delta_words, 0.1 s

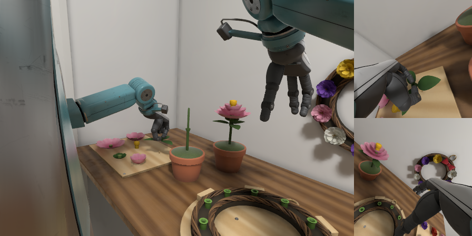R 210 82 416, 0 100 0, 82 0 57, 96, tips 15 -12 123, 21 106 124, 4 106 125. L -53 273 768, 0 100 0, -40 0 -92, 2, tips 18 -34 106, 19 -58 107, 6 -44 68. Base. Camera 327, 1 23 97, 100 -3 0

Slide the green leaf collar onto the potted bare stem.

R right 0 L right 12 up 48 near 19 tipaway 0 close 2t500499499i500503499m500500500
